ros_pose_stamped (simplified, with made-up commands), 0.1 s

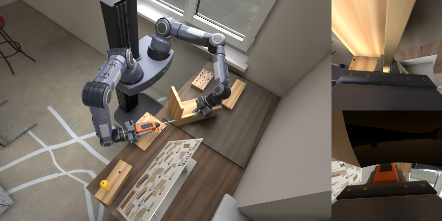R 371 -334 85, 56 83 0, -83 56 0, 42. L 519 -110 78, -30 -47 -83, 84 -55 1, 16. Base. Camera 653 -681 970, -26 47 -84, 79 60 9
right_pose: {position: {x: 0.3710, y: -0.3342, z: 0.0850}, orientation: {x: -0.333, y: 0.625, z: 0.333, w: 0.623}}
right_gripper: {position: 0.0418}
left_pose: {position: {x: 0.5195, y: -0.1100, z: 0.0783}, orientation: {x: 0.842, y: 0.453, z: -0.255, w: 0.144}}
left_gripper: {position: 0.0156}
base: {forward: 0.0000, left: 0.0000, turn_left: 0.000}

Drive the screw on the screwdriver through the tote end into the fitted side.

right_pose: {position: {x: 0.3753, y: -0.3280, z: 0.0860}, orientation: {x: -0.333, y: 0.624, z: 0.333, w: 0.623}}
right_gripper: {position: 0.0321}
left_pose: {position: {x: 0.5190, y: -0.1101, z: 0.0785}, orientation: {x: 0.843, y: 0.453, z: -0.251, w: 0.142}}
left_gripper: {position: 0.0004}
base: {forward: -0.0001, left: 0.0000, turn_left: 0.000}
